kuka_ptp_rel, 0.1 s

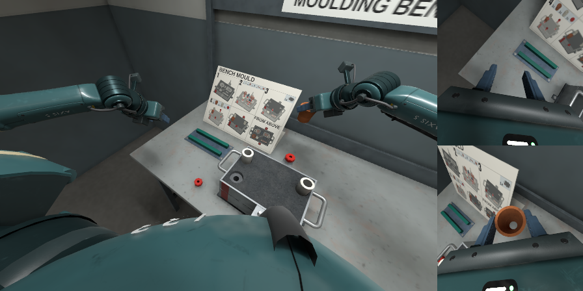R joints 84 37 -85 84 -110 47 20, 656 -123 258, 61 36 -71, 52 -85 2, 57. L joints 73 85 -81 123 -123 62 55, 461 382 221, 57 8 -82, 15 -99 0, 54. Torso joints 436. Base. Camera 104 26 582, 63 22 -74, 33 -95 0

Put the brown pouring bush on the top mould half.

R: PTP_REL {A1 -0.07, A2 0.88, A3 -0.14, A4 5.30, A5 -1.66, A6 0.69, A7 2.58}
R: GRIP(48.1)
L: PTP_REL {A1 -0.04, A2 -0.01, A3 -0.03, A4 0.01, A5 -0.08, A6 -0.04, A7 0.06}
